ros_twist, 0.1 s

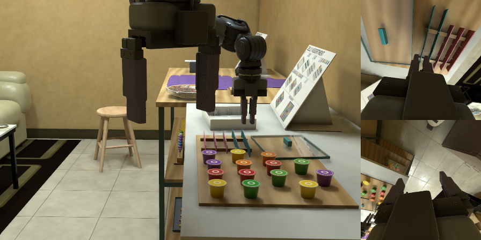R 578 -213 278, 0 0 -100, 0 -100 0, 94. L 129 383 87, 0 0 -100, -59 -81 0, 14. Base. Camera 1000 -517 389, -78 58 -24, 60 80 1

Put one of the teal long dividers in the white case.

right_twist: {linear: {x: 0.000, y: 0.000, z: 0.000}, angular: {x: 0.00, y: 0.00, z: 0.00}}
right_gripper: {position: 0.094}
left_twist: {linear: {x: -0.007, y: -0.003, z: -0.055}, angular: {x: 0.00, y: 0.00, z: -0.04}}
left_gripper: {position: 0.014}
cmd_vel: {linear: {x: 0.000, y: 0.000}, angular: {z: 0.00}}
